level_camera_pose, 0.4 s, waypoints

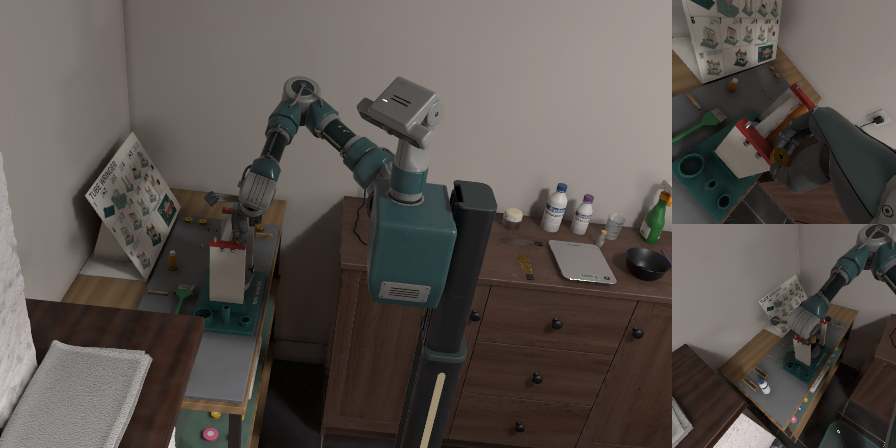R -142 934 1414, 0 100 0, -27 0 96, 18, tips 16 31 124, 24 64 125, 6 64 125, -10 43 56, -22 42 51. Base. Camera 1194, 5 52 85, 99 -10 0
R465734603500600500473500596018t500500500i500500500m500500500r500500500l500500500 B500500500

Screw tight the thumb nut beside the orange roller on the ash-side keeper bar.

R465734604501600502499498600003t503512497i499494498m499495498l501499501
